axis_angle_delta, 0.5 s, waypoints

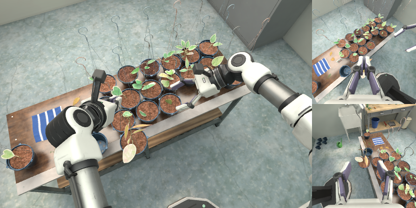R 603 -43 1297, 20 80 -56, 97 -24 0, 70. L 642 148 1359, 49 -46 -73, -68 -74 1, 2. Camera 349 152 1891, 40 -18 -90, -42 -91 0

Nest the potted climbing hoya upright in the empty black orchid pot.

right position: -0.2 -0.8 -0.1; rotation: -0.91 0.36 0.18 0.5
left position: 9.8 18.0 0.1; rotation: 0.02 -0.01 1.00 33.0; gripper: 0.0
